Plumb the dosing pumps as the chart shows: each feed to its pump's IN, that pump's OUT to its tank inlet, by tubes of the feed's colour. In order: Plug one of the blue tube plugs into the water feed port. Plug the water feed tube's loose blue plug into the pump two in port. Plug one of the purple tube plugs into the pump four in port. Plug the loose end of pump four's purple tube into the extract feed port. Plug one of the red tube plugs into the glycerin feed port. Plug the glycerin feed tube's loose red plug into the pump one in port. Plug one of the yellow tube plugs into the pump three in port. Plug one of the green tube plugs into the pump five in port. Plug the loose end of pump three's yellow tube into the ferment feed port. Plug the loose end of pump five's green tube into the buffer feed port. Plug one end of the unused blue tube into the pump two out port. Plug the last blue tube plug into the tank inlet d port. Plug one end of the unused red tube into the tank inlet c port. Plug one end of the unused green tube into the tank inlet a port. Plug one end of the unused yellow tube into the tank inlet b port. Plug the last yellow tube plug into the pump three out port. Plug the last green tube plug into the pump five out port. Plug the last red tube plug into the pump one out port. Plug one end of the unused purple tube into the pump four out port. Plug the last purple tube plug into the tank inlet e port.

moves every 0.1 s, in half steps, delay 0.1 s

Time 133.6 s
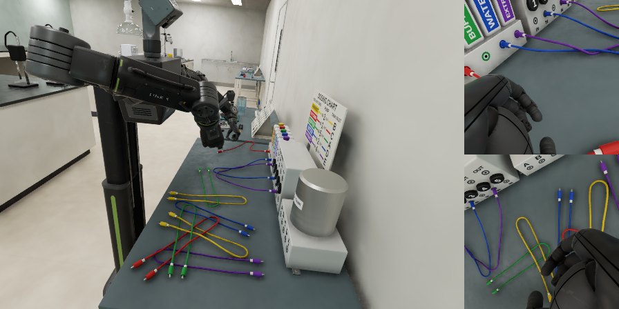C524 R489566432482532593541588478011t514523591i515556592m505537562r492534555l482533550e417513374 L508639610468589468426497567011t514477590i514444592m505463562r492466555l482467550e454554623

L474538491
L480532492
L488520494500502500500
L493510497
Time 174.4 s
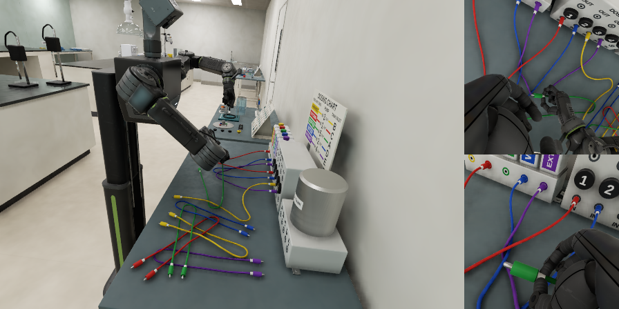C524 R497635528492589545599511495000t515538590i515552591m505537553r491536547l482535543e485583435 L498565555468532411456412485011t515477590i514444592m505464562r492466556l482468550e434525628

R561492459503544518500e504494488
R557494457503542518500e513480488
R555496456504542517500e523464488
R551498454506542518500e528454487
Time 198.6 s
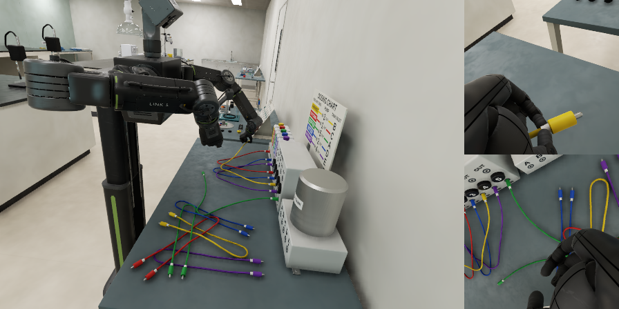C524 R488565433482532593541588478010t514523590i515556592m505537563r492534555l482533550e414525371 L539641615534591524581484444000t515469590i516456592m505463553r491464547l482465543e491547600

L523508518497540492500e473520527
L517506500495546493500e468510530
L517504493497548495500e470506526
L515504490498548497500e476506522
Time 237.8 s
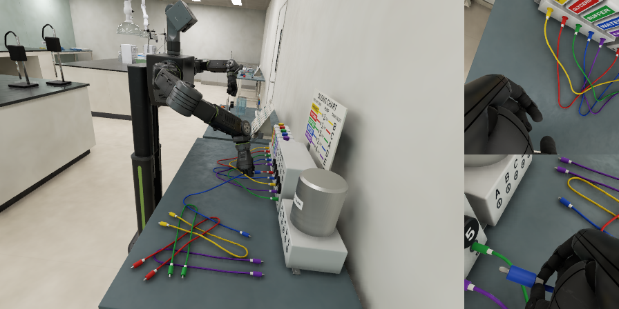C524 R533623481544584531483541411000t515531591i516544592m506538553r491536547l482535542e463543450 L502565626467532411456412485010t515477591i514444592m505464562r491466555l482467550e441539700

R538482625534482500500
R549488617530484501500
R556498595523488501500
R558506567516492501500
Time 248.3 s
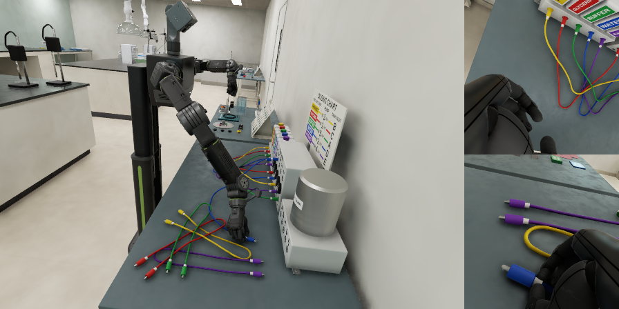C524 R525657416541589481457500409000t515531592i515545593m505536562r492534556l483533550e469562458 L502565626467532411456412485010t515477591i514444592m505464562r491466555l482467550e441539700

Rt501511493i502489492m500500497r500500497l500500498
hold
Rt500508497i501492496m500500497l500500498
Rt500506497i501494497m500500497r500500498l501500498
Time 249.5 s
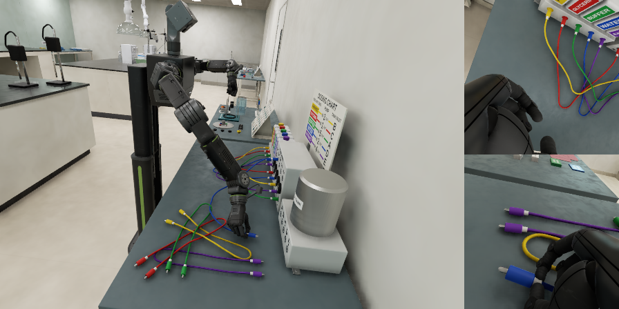C524 R525652416541589481457500409000t516531591i519544592m505537554r492534548l482534544e468558455 L502565626467532411456412485010t515477591i514444592m505464562r491466555l482467550e441539700

R498422501t499507497i498493496r499501499
R498436501t499508496i499492495
R500448500t500510495i500491494
R500456500t501511494i502490494r500501499
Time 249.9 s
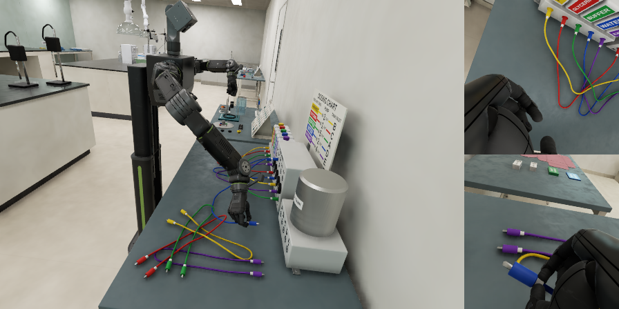C524 R525639416541589481457500410000t515531591i516544592m505538553r491535547l482535543e462550450 L502565626467532411456412485010t515477591i514444592m505464562r491466555l482467550e441539700

R500470500t501512494i502489493
Rt501513493i501488492
Rt500509495i501491495
Rt500506497i501494497
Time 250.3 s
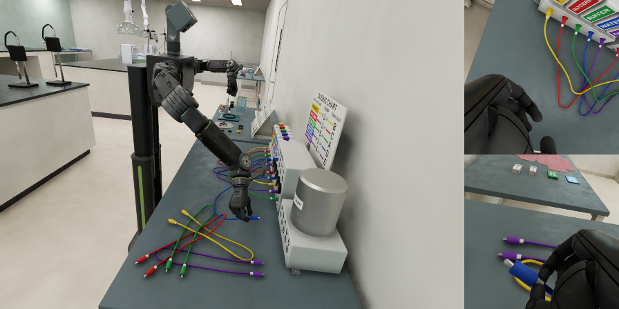C524 R525635416541589481457500410000t515531591i516544592m505538553r491536547l482535543e460547448 L502565626467532411456412485010t515477591i514444592m505464562r491466555l482467550e441539700

hold
hold
B501499500
B506493500
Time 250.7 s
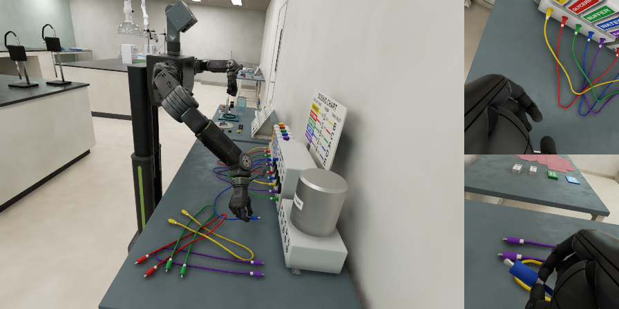C524 R525635416541589481457500409000t515531591i517544592m505538553r491536547l482535543e460547448 L502565626467532411456412485010t515477591i514444592m505464562r491466555l482467550e441539700

B515483500
B524473500
B528469500
B525473500
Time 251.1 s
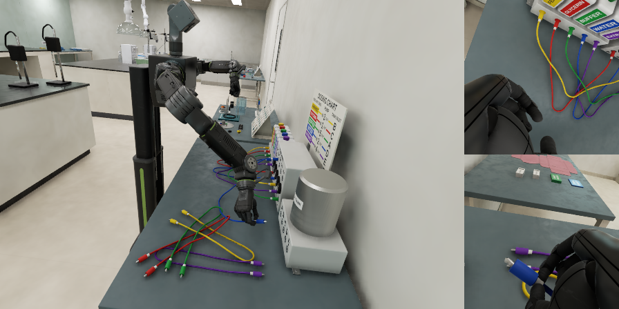C524 R531634408542589481458500409000t515531591i517544592m505538553r491536547l482535543e465548442 L508565619467532411455412485010t515477591i514444592m505464562r491466555l482467550e446539693

B515484500
hold
hold
R486484515497498500500
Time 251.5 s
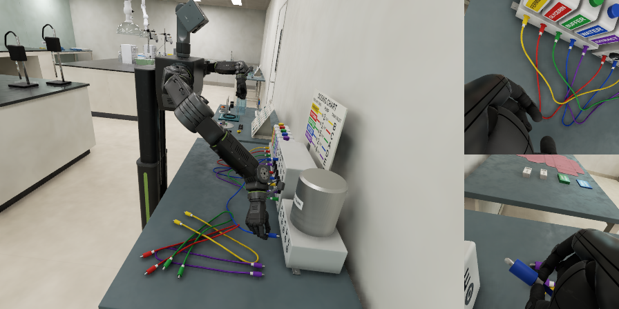C524 R538636400541589481458501409000t515531591i517544592m505538553r491536547l482535543e471547433 L515565610467532411456412484010t515477591i514444592m505464562r491466555l482467550e452539685

hold
hold
hold
hold
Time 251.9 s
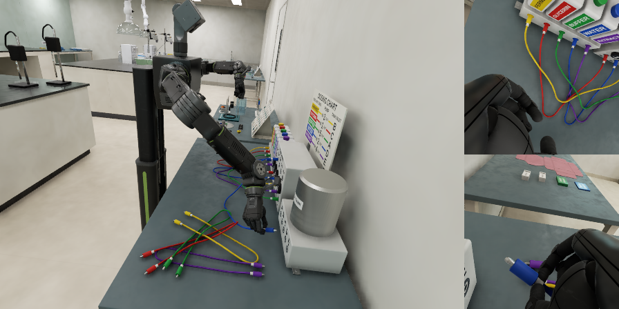C524 R536635401541589481458500409000t515531591i517544592m505538553r491536547l482535543e472548434 L514565612467532411456412485010t515477591i514444592m505464562r491466555l482467550e452539686

hold
R493492505
hold
hold
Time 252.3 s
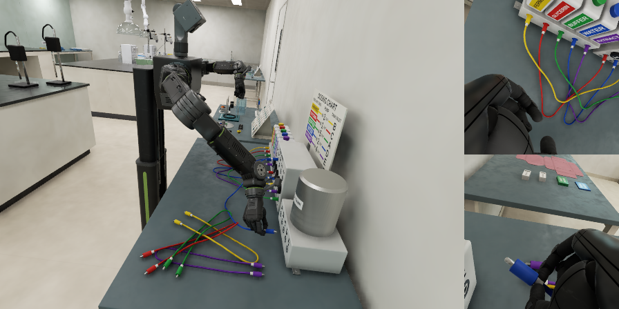C524 R536634401541589481458500409000t515531591i517544592m505538553r491536547l482535543e471547433 L514565612467532411456412485010t515477591i514444592m505464562r491466555l482467550e452539685

hold
hold
hold
R493498505
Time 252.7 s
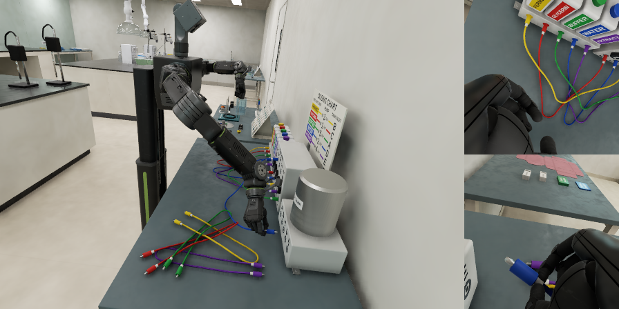C524 R537635401541589481458500409000t515531591i517544592m505538553r491536547l482535543e472547433 L514565611467532411456412485010t515477591i514444592m505464562r491466555l482467550e452539685

R481502518502504499500
R466508534506510498500
R446516555513518498500
R434522566518526497500
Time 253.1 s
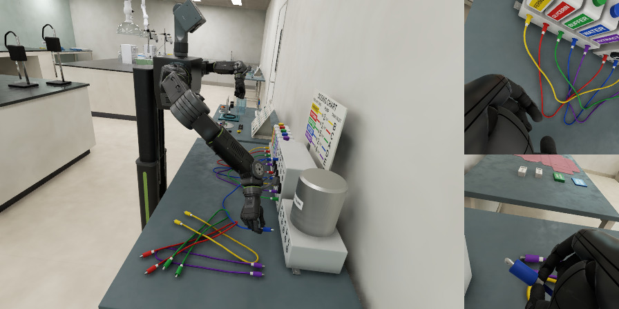C524 R533636405541589481455502411000t515531591i517544592m505538553r491536547l482535543e470547433 L514565611467532411456412485010t515477591i514444592m505464562r491466555l482467550e452539685

R437532542521532495500t500508496i501492496
R451540503521532495500t500509495i501491495
R479540456517520496500t500510495i501490494
R503534432510506497500t500509495i501492495
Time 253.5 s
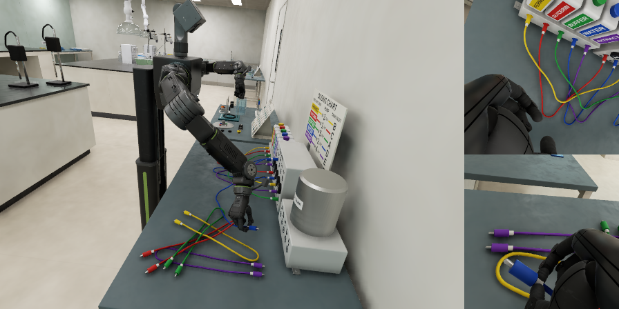C524 R524641410541590484441513420000t515531591i517544592m505538553r491536547l482535543e466548432 L514565611467532411456412485010t515477591i514444592m505464562r491466555l482467550e452539685

R520522442510488497500t501510494i502491494
R525512470510474497500t501512493i502489493
R528506497510464500500t501513493
R527504510508458501500i503488492
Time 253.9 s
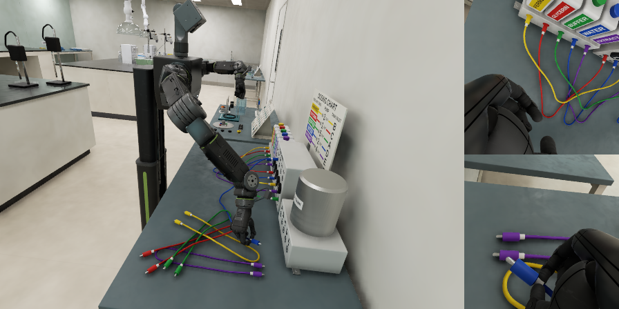C524 R527646402542590494447519417000t515531591i516544592m505538553r491536547l482535543e468550432 L514565611467532411456412485010t515477591i514444592m505464562r491466555l482467550e452539685

R529506516505458504500t501512494i502490494
R530508518502456503500t500508496i501493496
R534508517501456504500t500507497i501494497
R536508516501458504500e524502510
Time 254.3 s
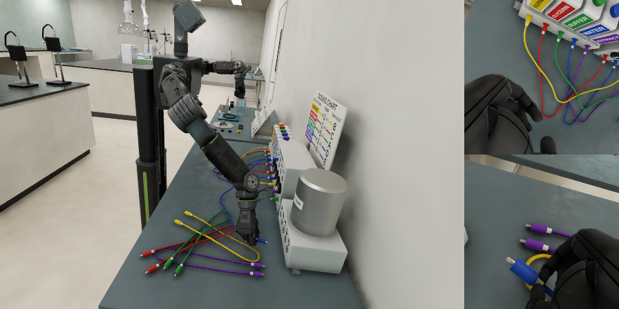C524 R532647405540591507469521407000t515531591i516544592m505538553r491536547l482535543e468551433 L514565611467532411456412485010t515477591i514444592m505464562r491466555l482467550e452539685

R538508515501464504500
R534508513502470503500
R531506510501478502500
R526506506500486500500
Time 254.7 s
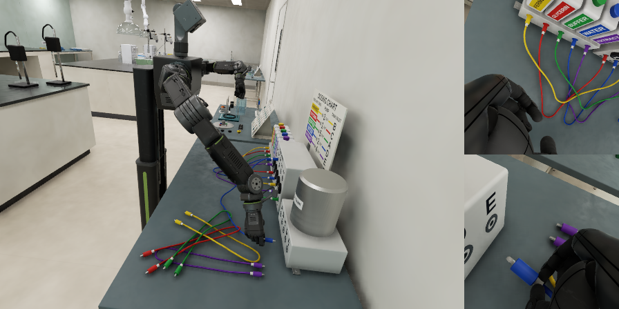C524 R539649407535592516488521403000t515531591i516544592m505538553r491536547l482535543e472551435 L514565611467532411456412485010t515477591i514444592m505464562r491466555l482467550e452539685

R518502504
hold
hold
hold
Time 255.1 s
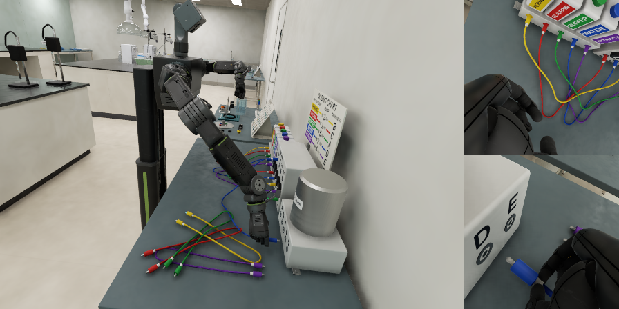C524 R542650408534592517492521402000t515531591i516544592m505538553r491536547l482535543e475553436 L514565611467532411456412485010t515477591i514444592m505464562r491466555l482467550e452539685

hold
R497500500
R501498502
R507496507
R514494510
R514494510
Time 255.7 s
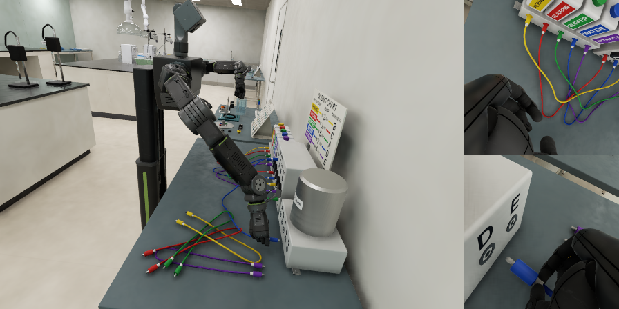C524 R543649409534592517492521402000t515531591i516544592m505538553r491536547l482535543e475553436 L514565611467532411456412485010t515477591i514444592m505464562r491466555l482467550e452539685

R511494509
hold
hold
hold
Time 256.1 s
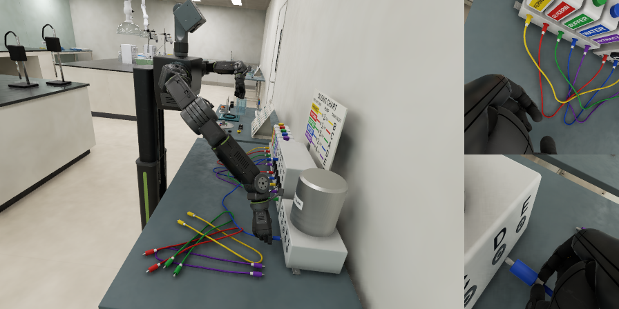C524 R545649410534592517492521402000t515531591i516544592m505538553r491536547l482535543e477553437 L514565611467532411456412485010t515477591i514444592m505464562r491466555l482467550e452539685

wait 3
R498498501
hold
hold
R500496500
R502496499
R504496499
